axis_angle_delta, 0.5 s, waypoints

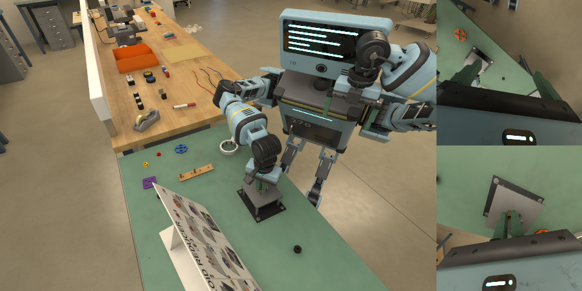R 564 -32 100, 0 0 -100, 10 -100 0, 9. L 378 137 363, 0 1 -100, 0 100 1, 110. Base. Camera 1067 167 809, -59 -45 -68, -57 82 -5

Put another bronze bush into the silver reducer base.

right position: 0.0 0.0 -1.1; gripper: 0.0
left position: 0.0 0.0 0.0
base: 0.0 0.0 0.0
